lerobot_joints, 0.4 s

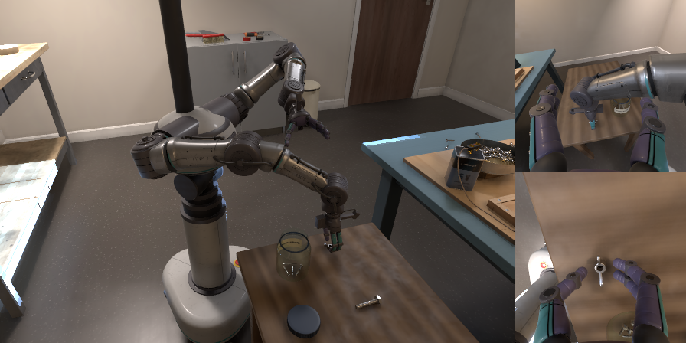R joints 105 -18 3 41 4 -60 61, 453 -43 675, 4 4 -100, 71 -71 0, 27, tips 0 -19 96, 8 19 97, -8 19 97. L joints 140 42 60 126 50 18 -22, 352 2 934, 59 -74 -32, -81 -56 -18, 83, tips 0 50 96, 8 -49 97, -8 -49 97. Torso joints 107. Camera 605 -685 1293, -42 74 -53, 87 49 -2
{"right_j1.pos": 105.3, "right_j2.pos": -17.6, "right_j3.pos": 3.0, "right_j4.pos": 41.5, "right_j5.pos": 3.6, "right_j6.pos": -60.4, "right_j7.pos": 61.2, "right_grip.pos": 33, "right_thumb_x.pos": 0.0, "right_thumb_y.pos": -19.4, "right_thumb_z.pos": 95.7, "right_index_x.pos": 7.6, "right_index_y.pos": 19.0, "right_index_z.pos": 96.9, "right_middle_x.pos": -7.6, "right_middle_y.pos": 19.0, "right_middle_z.pos": 96.9, "left_j1.pos": 140.0, "left_j2.pos": 41.5, "left_j3.pos": 59.6, "left_j4.pos": 125.7, "left_j5.pos": 49.8, "left_j6.pos": 18.3, "left_j7.pos": -22.4, "left_grip.pos": 100, "left_thumb_x.pos": 0.0, "left_thumb_y.pos": 50.0, "left_thumb_z.pos": 96.0, "left_index_x.pos": 7.6, "left_index_y.pos": -49.4, "left_index_z.pos": 96.7, "left_middle_x.pos": -7.6, "left_middle_y.pos": -49.4, "left_middle_z.pos": 96.7, "t1.pos": 106.9}

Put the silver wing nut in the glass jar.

{"right_j1.pos": 103.7, "right_j2.pos": -17.8, "right_j3.pos": 2.7, "right_j4.pos": 40.6, "right_j5.pos": 3.5, "right_j6.pos": -59.8, "right_j7.pos": 61.3, "right_grip.pos": 17, "right_thumb_x.pos": 0.0, "right_thumb_y.pos": -14.0, "right_thumb_z.pos": 95.7, "right_index_x.pos": 7.6, "right_index_y.pos": 11.2, "right_index_z.pos": 96.9, "right_middle_x.pos": -7.6, "right_middle_y.pos": 11.6, "right_middle_z.pos": 96.6, "left_j1.pos": 139.9, "left_j2.pos": 41.5, "left_j3.pos": 59.6, "left_j4.pos": 125.7, "left_j5.pos": 49.8, "left_j6.pos": 18.3, "left_j7.pos": -22.4, "left_grip.pos": 100, "left_thumb_x.pos": 0.0, "left_thumb_y.pos": 50.0, "left_thumb_z.pos": 96.0, "left_index_x.pos": 7.6, "left_index_y.pos": -49.4, "left_index_z.pos": 96.7, "left_middle_x.pos": -7.6, "left_middle_y.pos": -49.4, "left_middle_z.pos": 96.7, "t1.pos": 106.9}
